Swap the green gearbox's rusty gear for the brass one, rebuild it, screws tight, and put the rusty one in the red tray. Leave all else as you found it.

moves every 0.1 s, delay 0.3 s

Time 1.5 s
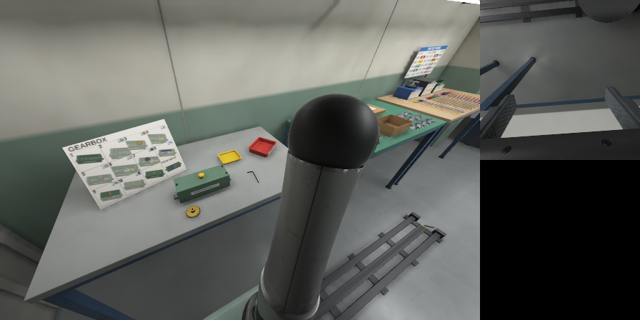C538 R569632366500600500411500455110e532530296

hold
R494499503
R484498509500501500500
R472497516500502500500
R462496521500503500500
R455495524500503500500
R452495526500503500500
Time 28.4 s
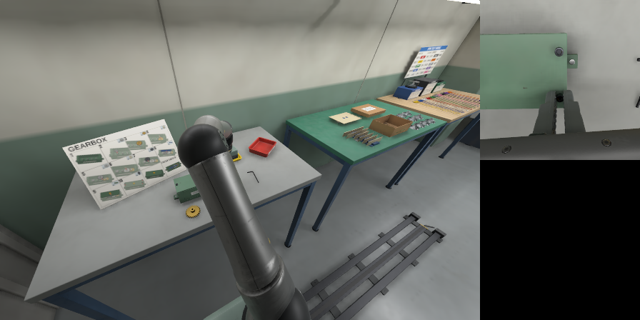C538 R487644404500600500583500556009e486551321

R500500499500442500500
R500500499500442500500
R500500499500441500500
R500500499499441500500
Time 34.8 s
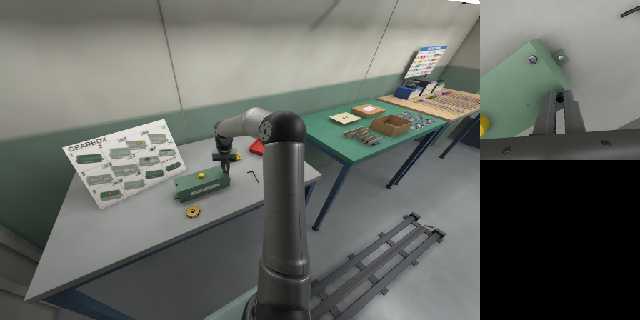C538 R487644404500600500600500502009e527549332

R500500500500500500512
hold
hold
hold
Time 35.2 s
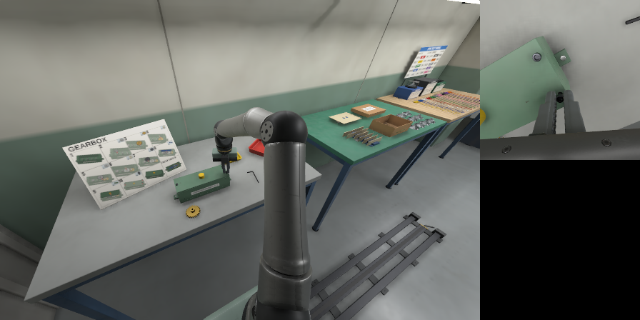C538 R487644404500600500600500506010e528549332

R500500500500504500500
R500497500500521500500
R500494500500539500500
R499494501500549500500
R499495502500554500500
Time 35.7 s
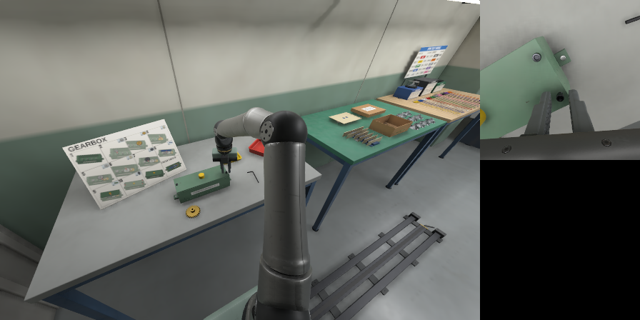C538 R487644404500600500600500503021e528549332

R499496503500556500500
R498497504500555500500
R497499506500555500500
R497500507500555500500
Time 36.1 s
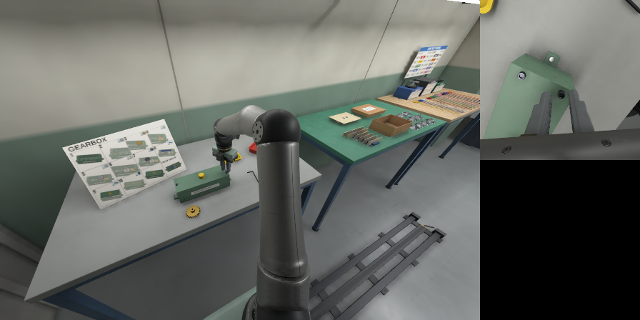C538 R487641405500600500578500438021e523547329

R497500506500555500500
R496500507500556500500
R496500507500556500500
R496500507500555500500
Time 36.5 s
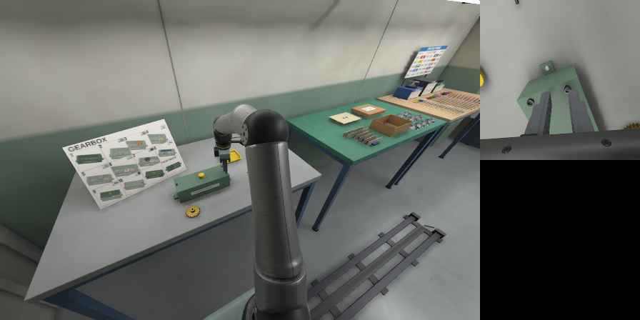C538 R486640407500600500505500400021e516547329

R497500506500555500500
R497500507500555500500
R496500507500556500500
R496500507500556500500
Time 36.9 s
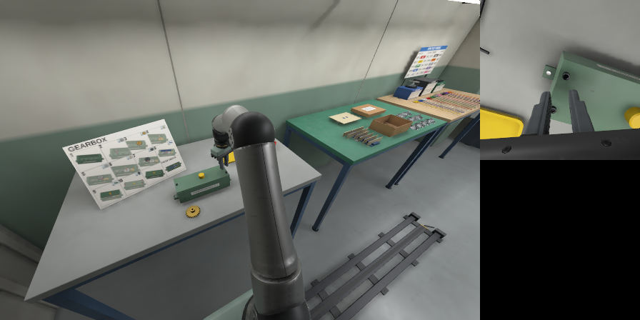C538 R484640410500600500428500431021e509549329

R497501507500555500500
R497501507500555500500
R497501505500556500500
R497501505500556500500
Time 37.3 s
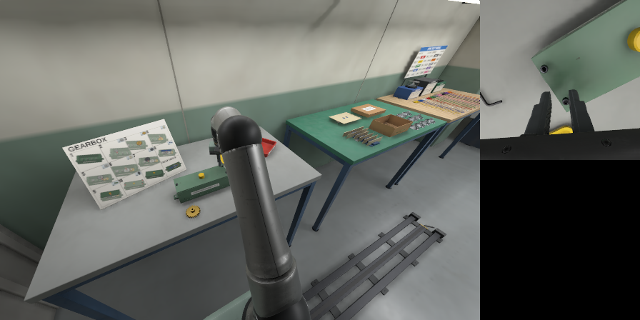C538 R482640413500600500400500508021e503551330

R498502504500555500500
R498504503500555500500
R499505502501555500500
R500505501501556500500
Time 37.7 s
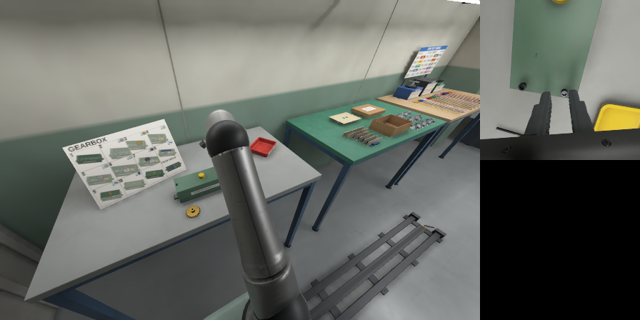C538 R481641416500600500441500581021e496554331

R500505500500556500500
R500506500500554500500
R500506500500550500500
R500505500500543500500
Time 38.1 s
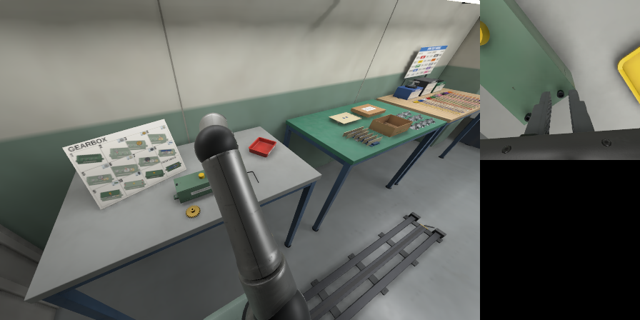C538 R481643417500600500522500598021e490557331

R500502500500525500500
R500501500500508500500
hold
R500500500
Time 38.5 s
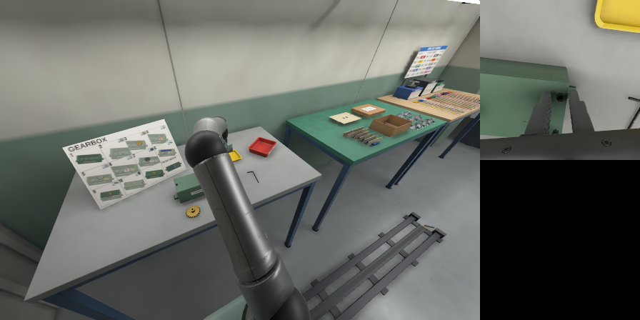C538 R481645417500600500583500556021e484560330

R500499500500499500479
R500500500
R499501500500500500500
hold
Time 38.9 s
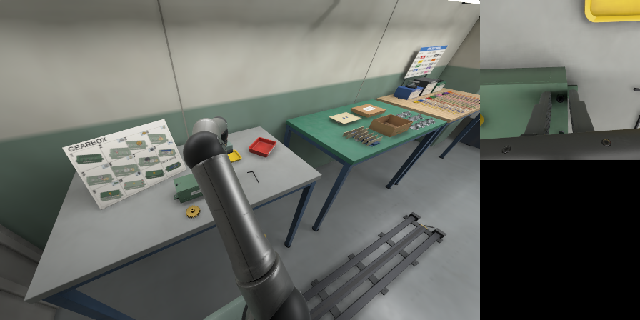C538 R481645417500600500587500550021e484560330

R500501500500496500500
R500501500500475500500
R500501500500453500500
R500501500500443500500
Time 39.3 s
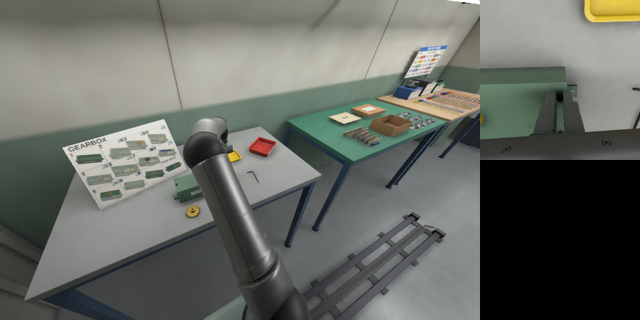C538 R481645417500600500586500551008e484560330

R499501500500442500500
R499501500499442500500
R499501500499442500500
R499501499500441501500
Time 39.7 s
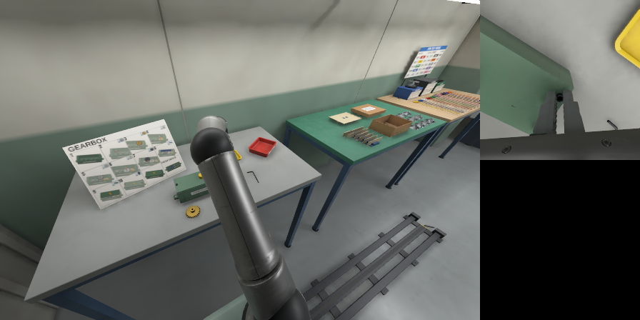C538 R481645417500600500533499594008e488558331

R500500499500441501500
R500500499499442500500
R500500499499442500500
R500500499499442500500
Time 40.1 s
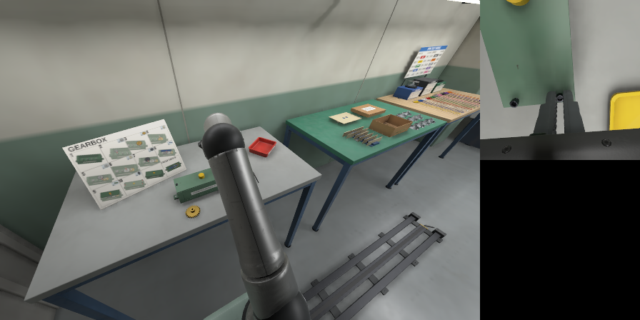C538 R481645417500600501447499585008e494556332

R500500499500441500500
R500500499500441500500
R500500499499442500500
R500500499499442500500
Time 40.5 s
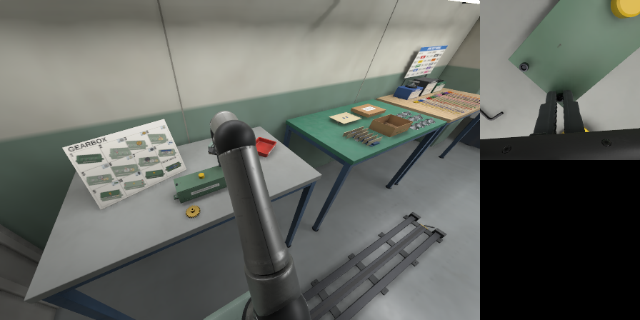C538 R481645417500600500401500512008e501555334

R500500499500441500500
R500501499500441500500
R500501499500442500500
R500501499500442500500
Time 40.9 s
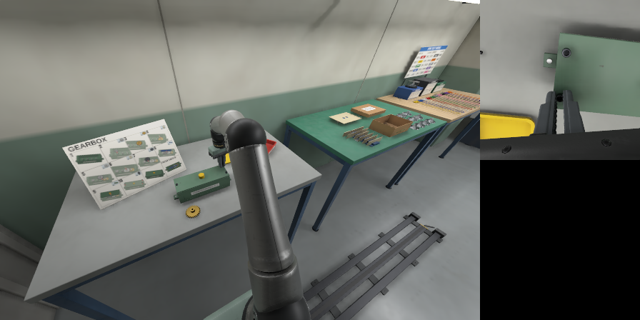C538 R481645417500600500429500430008e507555336

R500501499500442500500
R500501499499442499500
R500500500499441499500
R500500500500441500500
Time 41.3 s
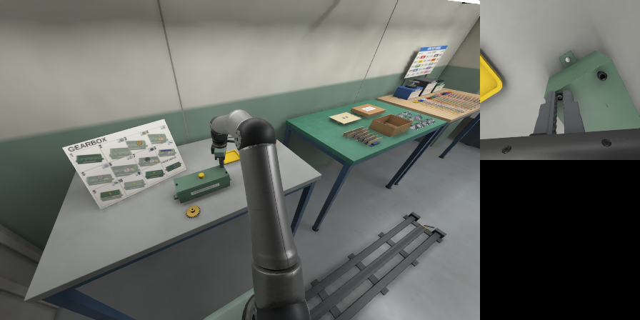C538 R481645417500600501511501401008e513556338

R500500500500442501500
R500501500500442501500
R500501500500445500500
R500500500500466500500
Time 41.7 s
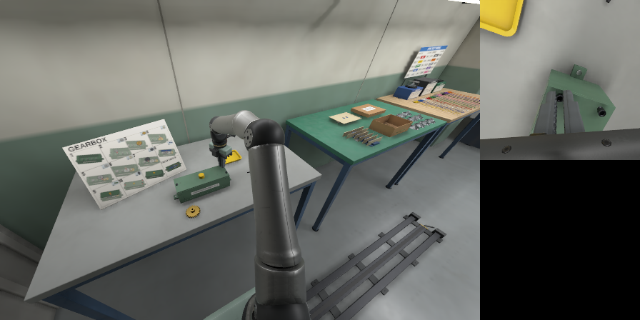C538 R481645417501600500584500446008e519557340

R500501500500489500510
R500501500500499500508
hold
R500500500
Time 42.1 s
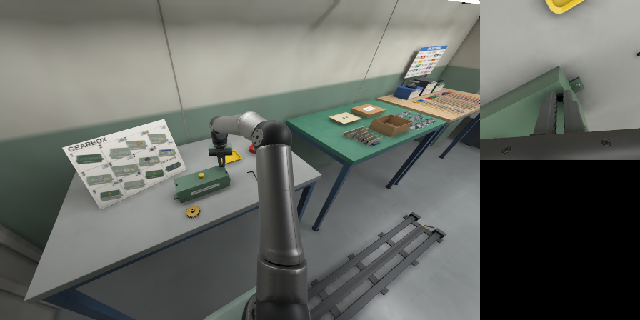C538 R481645417500600500600500507008e524559342

R500499500500504500500
R500500500500525500500
R500500500500547500500
R499500500500557500500
